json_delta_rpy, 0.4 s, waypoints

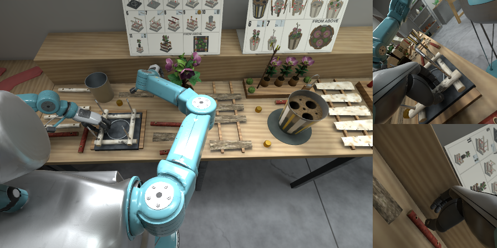R 680 -176 77, 25 -28 -93, 97 7 24, 28, tips 15 25 124, 21 68 126, 4 68 125. L 418 74 54, 2 -4 -100, -2 100 -4, 23, tips 15 -29 125, 22 -66 126, 4 -67 126. Base. Camera 2 -293 787, 51 -1 -86, -2 -100 -1

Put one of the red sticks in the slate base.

{"right": {"position": {"x": 1.0, "y": 0.3, "z": -7.7}, "thumb": {"thumb_x": 0.0, "thumb_y": -0.5, "thumb_z": 0.0}, "index": {"index_x": 0.0, "index_y": 0.7, "index_z": 0.0}, "middle": {"middle_x": 0.0, "middle_y": -0.1, "middle_z": 0.0}}, "left": {"position": {"x": -0.2, "y": 0.6, "z": 8.0}, "grip": 0.29, "thumb": {"thumb_x": 0.1, "thumb_y": 4.0, "thumb_z": 0.0}, "index": {"index_x": 0.0, "index_y": -1.8, "index_z": -1.0}, "middle": {"middle_x": 0.0, "middle_y": -1.8, "middle_z": 0.0}}, "base": {"forward": -0.1, "left": -0.2, "turn_left": 0.0}}
